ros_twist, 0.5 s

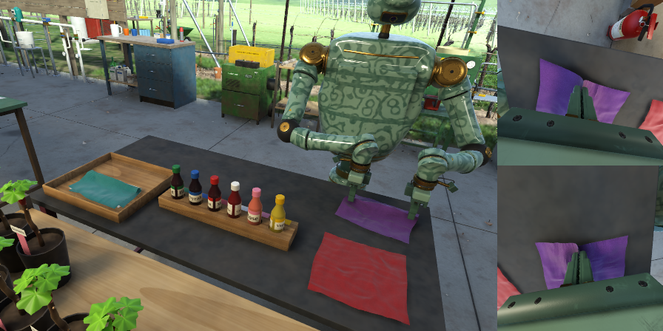R 329 4 43, 0 1 -100, -99 15 1, 2. L 361 206 43, 0 0 -100, 99 -15 0, 2. Base. Camera 1352 -101 666, -84 -25 -48, -31 95 5

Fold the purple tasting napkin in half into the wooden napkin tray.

right_twist: {linear: {x: 0.001, y: 0.000, z: 0.005}, angular: {x: 0.00, y: 0.00, z: 0.00}}
right_gripper: {position: 0.000}
left_twist: {linear: {x: 0.003, y: 0.000, z: 0.004}, angular: {x: 0.00, y: 0.00, z: 0.00}}
left_gripper: {position: 0.030}
cmd_vel: {linear: {x: 0.000, y: 0.000}, angular: {z: 0.000}}
